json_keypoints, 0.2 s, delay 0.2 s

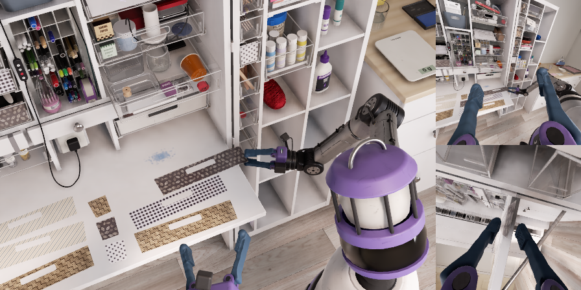R 467 -511 -4, 96 27 0, 0 0 -100, 30. L 328 99 546, 35 -93 -7, -85 -35 39, 100. Camera 128 528 1421, 25 -58 -78, -93 -36 -3
{"right": {"points": [351.0, -542.5, -3.3, 466.8, -510.5, 21.2, 466.6, -510.5, -28.4]}, "left": {"points": [286.4, 210.7, 554.5, 277.3, 77.7, 569.5, 379.5, 119.5, 522.6]}}

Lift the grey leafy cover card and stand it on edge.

{"right": {"points": [374.2, -535.2, 0.1, 490.1, -503.5, 24.3, 489.8, -503.5, -25.3]}, "left": {"points": [286.3, 210.8, 554.4, 277.2, 77.8, 569.5, 379.4, 119.6, 522.5]}}
